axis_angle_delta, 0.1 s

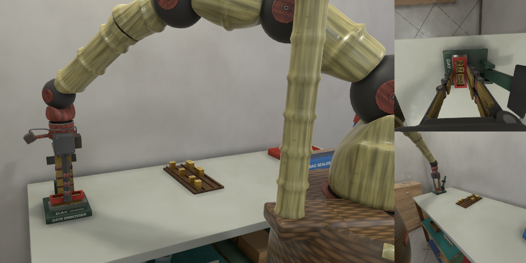R 432 647 865, -1 -1 -100, 95 32 -1, 35. Camera -480 420 1281, 96 -15 -25, -14 -99 3

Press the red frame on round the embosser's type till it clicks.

position: 0.0 0.0 -0.5; gripper: 2.2
